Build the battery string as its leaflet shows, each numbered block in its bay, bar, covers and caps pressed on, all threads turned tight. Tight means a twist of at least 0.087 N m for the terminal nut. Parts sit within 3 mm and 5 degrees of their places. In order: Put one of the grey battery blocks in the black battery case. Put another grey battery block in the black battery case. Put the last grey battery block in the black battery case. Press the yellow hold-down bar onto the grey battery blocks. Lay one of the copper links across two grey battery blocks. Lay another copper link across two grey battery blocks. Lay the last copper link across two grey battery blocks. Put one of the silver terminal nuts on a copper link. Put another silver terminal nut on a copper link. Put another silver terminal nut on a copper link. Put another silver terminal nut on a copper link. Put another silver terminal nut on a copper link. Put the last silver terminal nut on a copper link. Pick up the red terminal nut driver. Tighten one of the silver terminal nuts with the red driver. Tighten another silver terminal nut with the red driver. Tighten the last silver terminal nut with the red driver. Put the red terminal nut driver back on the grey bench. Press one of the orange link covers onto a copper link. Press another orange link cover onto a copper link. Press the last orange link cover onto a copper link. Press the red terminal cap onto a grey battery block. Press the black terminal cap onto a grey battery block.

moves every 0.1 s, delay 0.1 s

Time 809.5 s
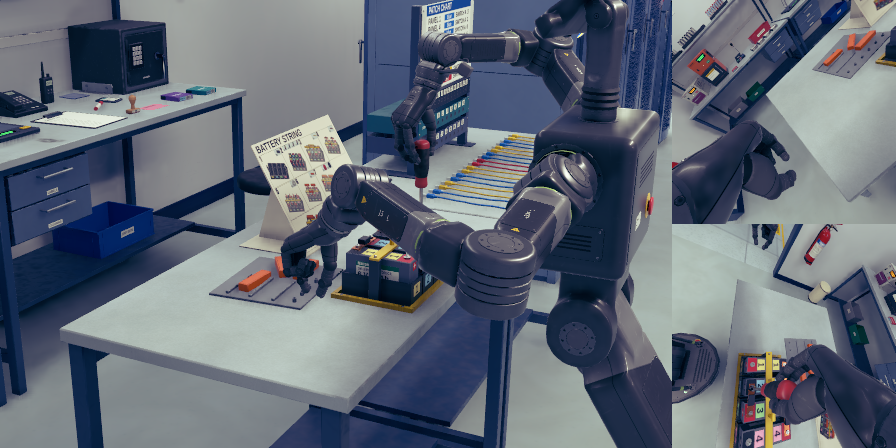C518 R546615728523596514417527450025t517527625i522565628m502567629r491540564l479539558e620568776 L491644609500600500581500441006t516468624i516438626m506457574r490460566l478461559e552606529

R501498500
hold
hold
hold
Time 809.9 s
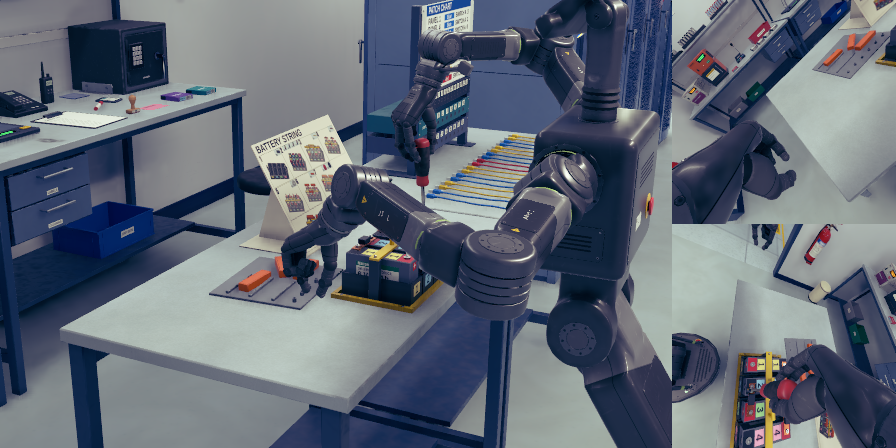C518 R546615728523596514418527450024t517527625i522565628m502567629r491540564l479539558e620567776 L491644609500600500581500441006t516468624i516438626m506457574r490460566l478461559e552606529

R501486501
R503475504
R511476518500502500500
R522487534500503499500
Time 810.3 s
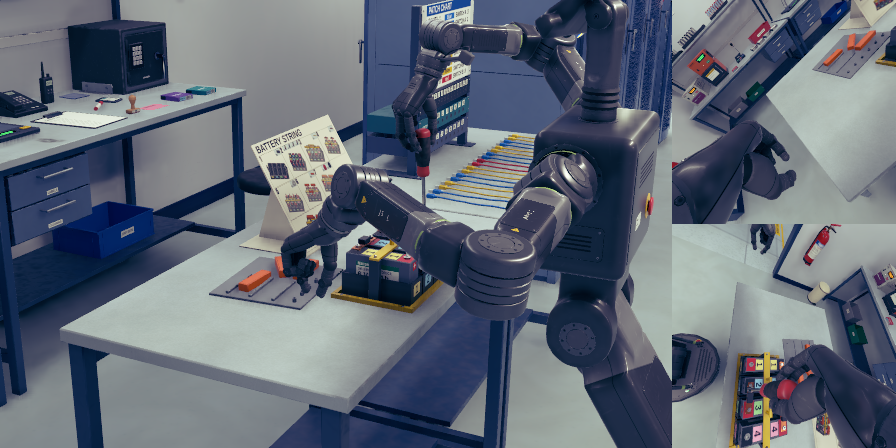C518 R547608729523596514417527450024t517527625i522565628m502567629r491540564l479539558e621566776 L491644609500600500581500441006t516468624i516438626m506457574r490460566l478461559e552606529

R531495547500505500500e541516512
R535503552500506500500e545520511
R536507554501506499500e544524509
R535508553501505499500e540526506
